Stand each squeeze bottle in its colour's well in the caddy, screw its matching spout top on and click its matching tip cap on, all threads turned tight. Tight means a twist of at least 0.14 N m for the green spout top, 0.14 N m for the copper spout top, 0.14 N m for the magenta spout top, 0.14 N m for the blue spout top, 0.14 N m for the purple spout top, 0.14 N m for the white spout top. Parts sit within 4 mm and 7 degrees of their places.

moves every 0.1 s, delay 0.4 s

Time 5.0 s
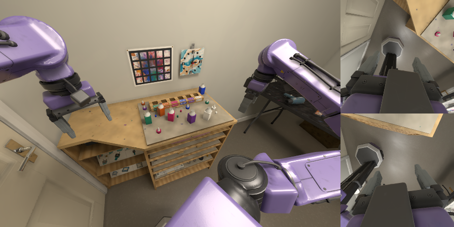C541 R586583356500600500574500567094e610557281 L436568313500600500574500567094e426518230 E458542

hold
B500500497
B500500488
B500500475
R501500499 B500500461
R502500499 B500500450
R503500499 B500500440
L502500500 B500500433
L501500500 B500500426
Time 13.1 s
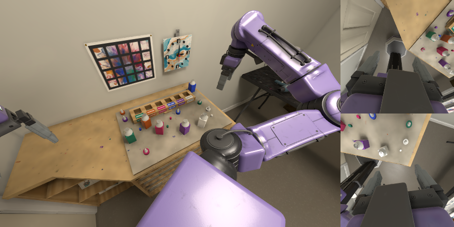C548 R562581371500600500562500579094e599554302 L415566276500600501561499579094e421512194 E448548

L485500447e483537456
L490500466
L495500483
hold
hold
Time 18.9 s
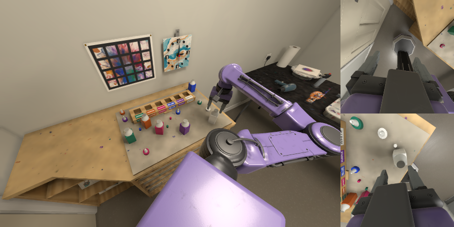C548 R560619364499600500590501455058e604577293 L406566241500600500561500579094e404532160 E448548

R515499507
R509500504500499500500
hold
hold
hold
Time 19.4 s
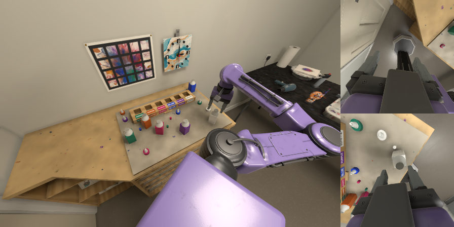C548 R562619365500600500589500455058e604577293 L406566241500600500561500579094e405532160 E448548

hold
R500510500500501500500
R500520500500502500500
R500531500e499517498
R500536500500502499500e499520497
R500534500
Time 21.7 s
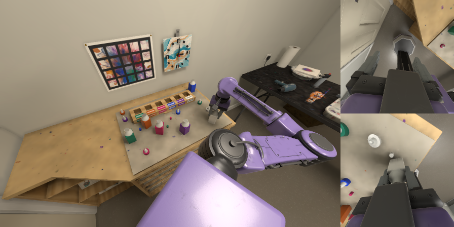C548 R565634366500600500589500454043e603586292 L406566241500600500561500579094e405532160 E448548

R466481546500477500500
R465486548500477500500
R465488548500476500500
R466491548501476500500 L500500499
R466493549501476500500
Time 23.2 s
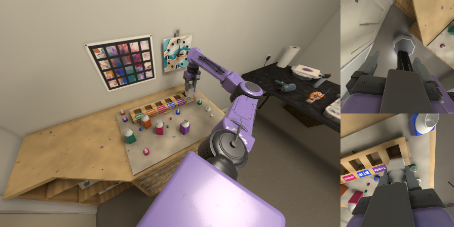C548 R530621416500600499592500539043e574576344 L406567241500600500561500579094e404532160 E448548

hold
R500499500501500500500
hold
hold
hold
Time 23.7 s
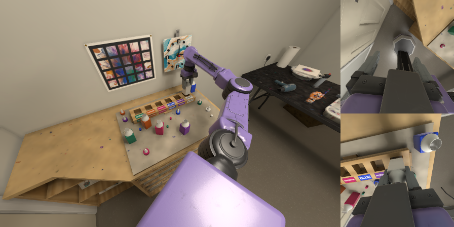C548 R527622422500600499588500547043e566574349 L406567241500600500561500579094e404532160 E448548

R501502499
R500506500
R500511500
R500515501
R500520500
R500524500
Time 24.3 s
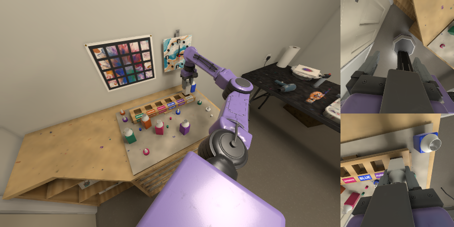C548 R527622422500600500588500547043e567574348 L406567241500600500561500579094e404532160 E448548

R500522499
R500516499
R500509500
hold
hold
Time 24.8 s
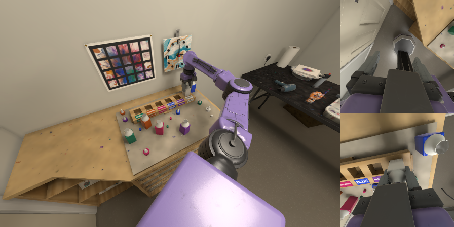C548 R527629422500600500588500547043e567575348 L406567241500600500561500579094e404532160 E448548

hold
hold
R500500499500500500515
hold
hold
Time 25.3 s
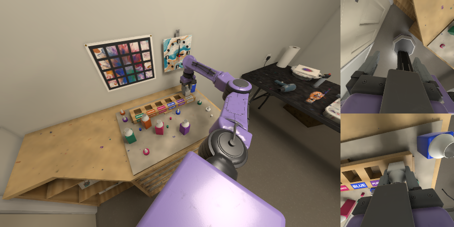C548 R527633422500600500588500547043e567575349 L406567241500600500561500579094e404532160 E448548

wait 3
R500486500
R500472501
R502456505504498503500
R505449511508496505500
R513454524511494507500
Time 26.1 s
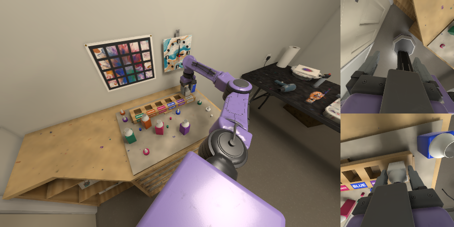C548 R527634422500600500588500547058e567575348 L406567241500600500561500579094e404532160 E448548

R520466536513494507500
R526486547513493508500
R527502550513493508500
R525513546511494507500
R520516537510496506500
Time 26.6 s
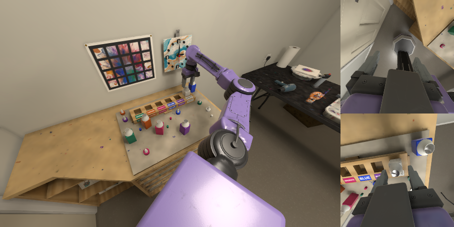C548 R529618426495600507586501550058e569574348 L406567241500600500561500579094e405532160 E448548

R513512523
R507506511505499502500
hold
R501501501
R500500500500500500500
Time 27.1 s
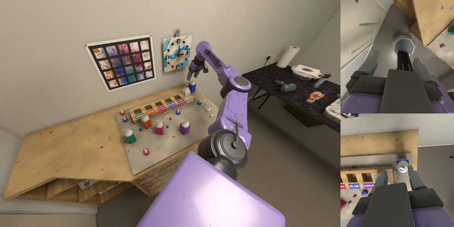C548 R538617443483596521582501558058e564573350 L406567241500600500561500579094e404532160 E448548

hold
R500500500
hold
R500500500
R500501500500503500500
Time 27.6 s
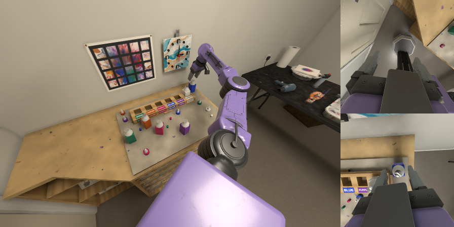C548 R540619446481595525581500558058e564573350 L406567241500600500561500579094e404532160 E448548

R500504501500508500500
R501509501500510500500
R501515501500508499500
R501523500
R500531500
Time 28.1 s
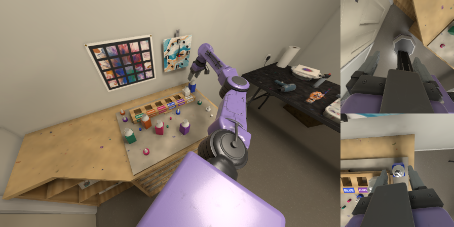C548 R540619446482595525582500557058e563573350 L406567241500600500561500579094e404532160 E448548

R500534500
R500530500
R500522500
R500513499
R500506499
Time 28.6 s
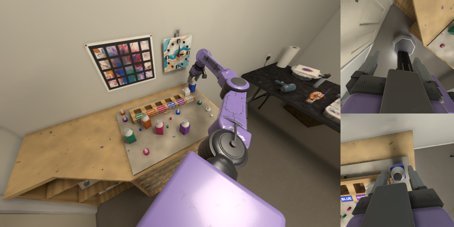C548 R540627447485595526587500550058e564574350 L406567241500600500561500579094e404532160 E448548

hold
hold
hold
R500500500500500500482
hold
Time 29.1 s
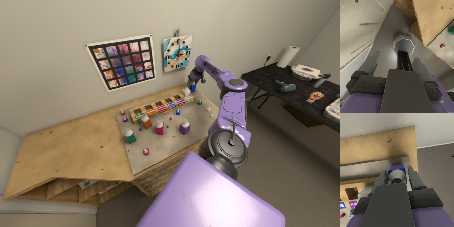C548 R540635447485595526587500550058e564576350 L406567241500600500561500579094e404532160 E448548

hold
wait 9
R500500500500500500512
hold
hold
hold
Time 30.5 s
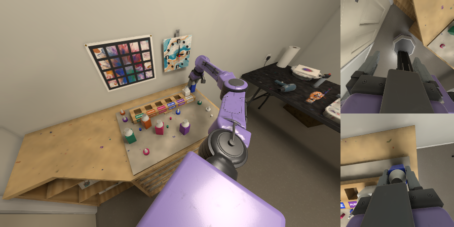C548 R540635447485595526587500550046e564576350 L406567241500600500561500579094e404532160 E448548

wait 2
R500487500
R500474500
R500462499499500500500
R500459498497500499500
R501466498493499496500
R502477498489499493500e461491515
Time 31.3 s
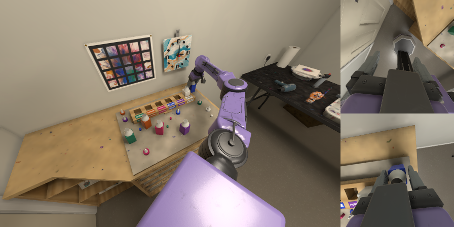C548 R540634447485595526587500550058e564575350 L406567241500600500561500579094e404532160 E448548

R501488498490499494500e463494514
hold
hold
hold
hold
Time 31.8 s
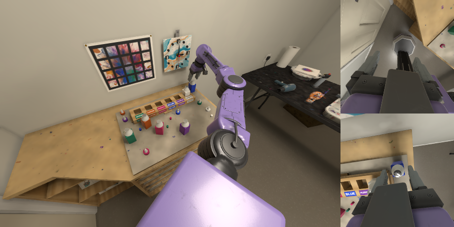C548 R541620447488597521586500551058e559572352 L406567241500600500561500579094e404532160 E448548

hold
R499510500
R499520500
R500532500
R501536500
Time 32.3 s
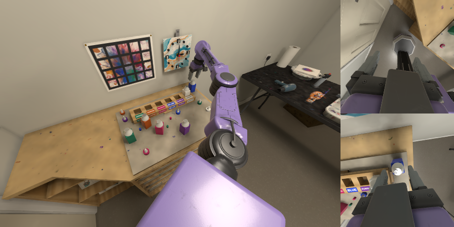C548 R541619446491598515586500551058e553571354 L406566241500600500561500579094e404532160 E448548

R501534500
R500527500
R500517500
R499509500
R500504499
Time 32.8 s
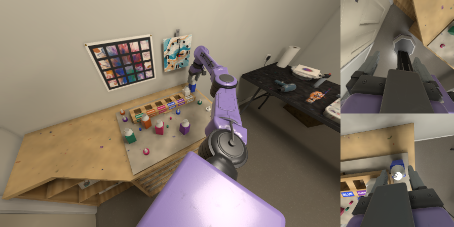C548 R541627446491598515586500551058e554573354 L406566241500600500561500579094e405532160 E448548

hold
hold
R500500500500500500482
hold
hold
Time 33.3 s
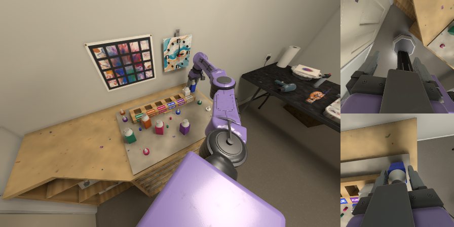C548 R541634446491598515586500551058e554576354 L406566241500600500561500579094e405532160 E448548

hold
hold
hold
R500485500
R499468500
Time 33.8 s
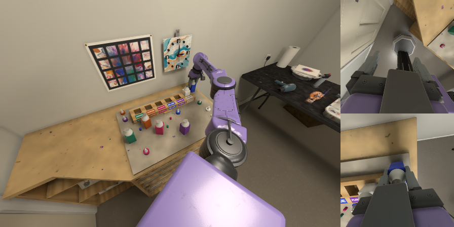C548 R541634446491598515586500551043e554576354 L406566241500600500561500579094e405532160 E448548

R498449499
R495439495
R486437487
R476443478500501500500
R465453470
R458463464
R453474459500501500500
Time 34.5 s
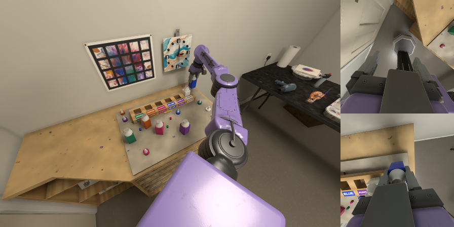C548 R540622445491598515586500551043e554572353 L406566241500600500561500579094e404532160 E448548

R450483456500502500500
R448492455
R447501455
R448511456499501500500
R450521457499501500500
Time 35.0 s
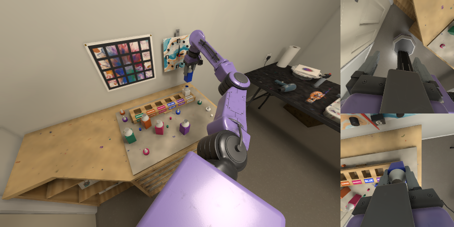C548 R527603434491598516587500550043e562569350 L406566241500600500561500579094e404532160 E448548

R454533460
R460542465499501501500
R470546472
R479544480
R488532488
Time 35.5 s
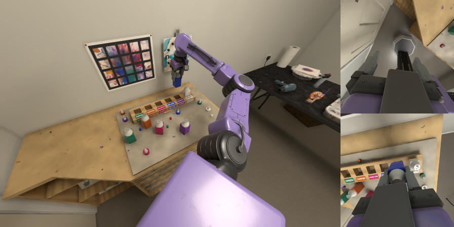C548 R506604417492598516588499548043e566571349 L406566241500600500561500579094e405532160 E448548

hold
R498505498500500500500
hold
hold
hold
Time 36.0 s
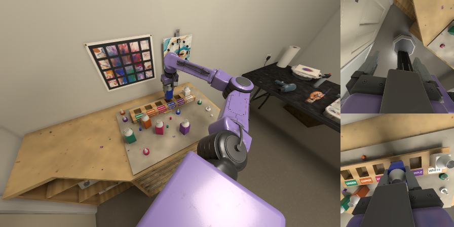C548 R494620406492598516588500547043e567573348 L406566241500600500561500579094e405532160 E448548

R500503499
R500506499
R500511499
R500515499
R500520499
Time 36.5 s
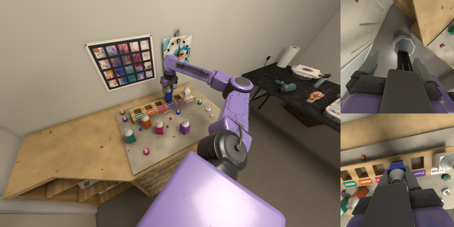C548 R494622406492598516588500547043e566573349 L406566241500600500561500579094e405532160 E448548

R500524499
R500522500
R500517500
hold
hold
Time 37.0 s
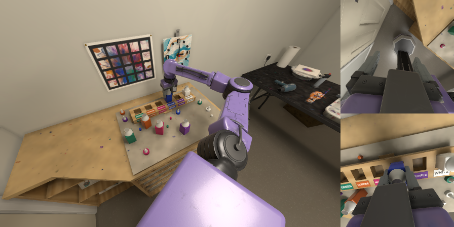C548 R494627405492598516588500547043e567574348 L406566241500600500561500579094e405532160 E448548

R500500499
hold
hold
hold
R500500500500500500515
hold
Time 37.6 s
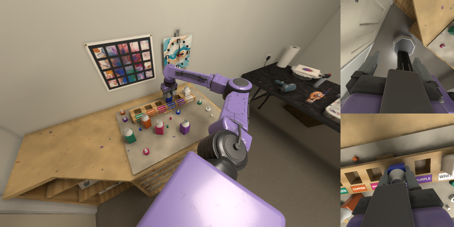C548 R494633405492598516588500547043e567574349 L406566241500600500561500579094e405532160 E448548

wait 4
R500484500
R500468499
R497453495
R493450488499500499500
R482458474498499499500
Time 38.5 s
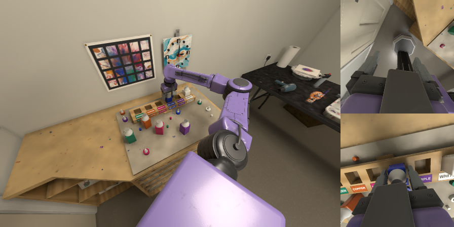C548 R494633405492598516588500547058e567574349 L406566241500600500561500579094e405532160 E448548

R472471460497499498500
R464484449497498498500
R462492444496498498500
R461497443496498498500
R461500443496498498500
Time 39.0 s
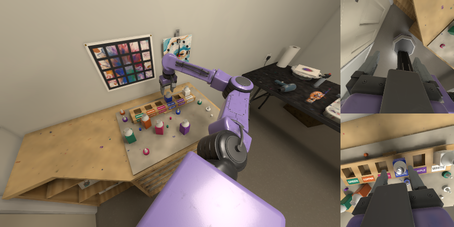C548 R491617402492599515588500547058e566572349 L406566241500600500561500579094e404532160 E448548

R460502443496498498500e474488509
R460503442496498498500e470488509
R460505442496498498500e466489509
R461506442496498498500
R461506442496498498500
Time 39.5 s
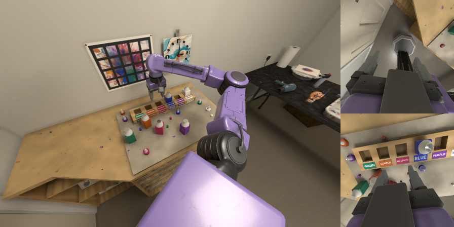C548 R476613381494599510587500550058e559568352 L406566241500600500561500579094e405532160 E448548

R461507443496498499500
R461507443496498499500
R461508444496498499500e452488500
R465508450497499499500e454492498
R471508458497499499500e461495497
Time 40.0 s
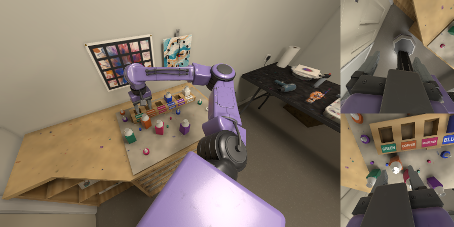C548 R460615357498600505586499552058e545562355 L406566241500600500561500579094e405532160 E448548

R482506473e475496497
R491502486e488500499
Re496501500
hold
hold
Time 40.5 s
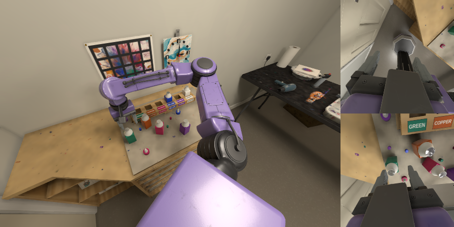C548 R445618336500600501584499554058e527557355 L406566241500600500561500579094e405532160 E448548

hold
R500503501500504500500
R501506501500508500500
R501512501
R501518501
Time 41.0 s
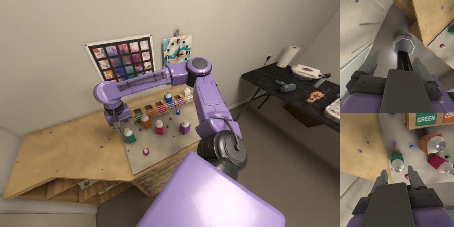C548 R443619332500600500584500554058e523557355 L406566241500600500561500579094e404532160 E448548

R500527501
R500534500
R500533500e497515503
R500527500e496514502
R500517500
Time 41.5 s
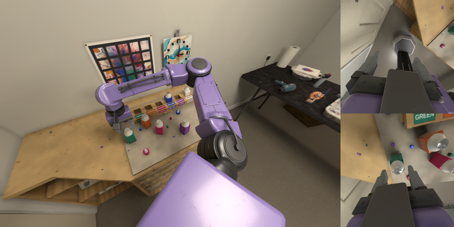C548 R443622332500600500588500548058e523558355 L406566241500600500561500579094e404532160 E448548

R500510500
hold
hold
hold
R500500500500500500482
